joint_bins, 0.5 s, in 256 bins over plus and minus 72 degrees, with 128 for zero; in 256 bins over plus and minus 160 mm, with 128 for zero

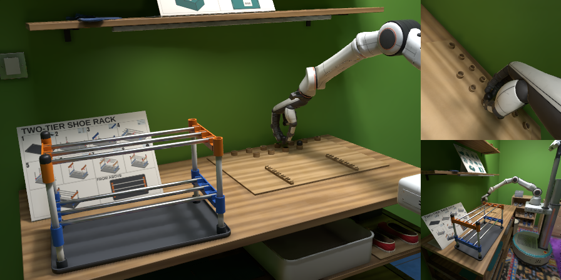R joints -2 57 62 12 30 -36, 880 85 75, 0 0 -100, 96 27 0, 18, tips 21 45 176, 33 85 178, 9 83 178, -15 61 81, -31 59 73. Torso joints 544. Base. Camera -603 1044 602, 88 -37 -29, -40 -92 -4

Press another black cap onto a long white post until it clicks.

115 110 147 121 124 143 6 128 129 127 128 128 128 128 128 128 128 128 128 127 129 127 128 128 128 128
